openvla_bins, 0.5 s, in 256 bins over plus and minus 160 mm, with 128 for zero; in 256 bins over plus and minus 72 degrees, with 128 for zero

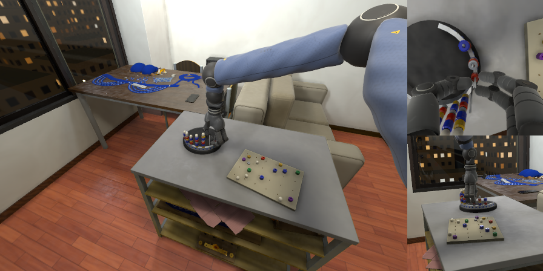R 51 34 875, 1 78 62, 64 47 -60, 8, tips 0 -17 159, 15 16 161, -15 10 159. Base. Camera 624, 0 -79 -62

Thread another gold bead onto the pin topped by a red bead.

142 96 96 128 127 128 31 128 126 128 128 131 128 128 133 129 128 128 128
